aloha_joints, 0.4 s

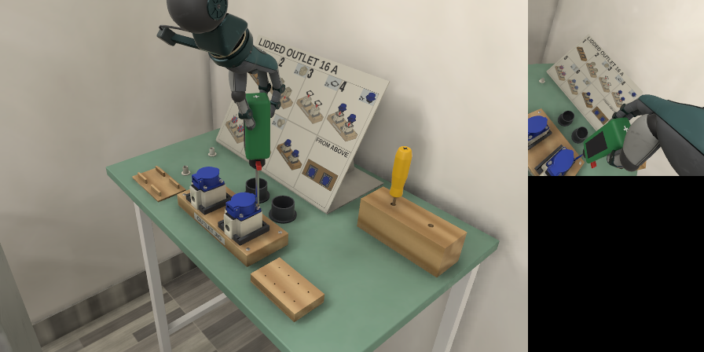R joints 68 33 122 -15 1, 272 -477 276, 2 -4 -100, 37 -93 5, 37, tips 2 22 122, 26 71 125, 8 76 126. Torso joints 838. Base. Camera -371 -174 608, 75 -38 -54, -44 -90 1
[1.182, 0.578, 2.134, -0.263, 0.013, 0.38, 0.002, 0.022, 0.122, 0.026, 0.071, 0.125, 0.008, 0.076, 0.126, 0.838, 0.000, 0.000, 0.000]

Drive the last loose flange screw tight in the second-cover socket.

[1.178, 0.577, 2.133, -0.263, 0.017, 0.23, 0.016, 0.060, 0.109, 0.021, 0.047, 0.117, 0.008, 0.060, 0.121, 0.838, 0.000, 0.000, 0.000]
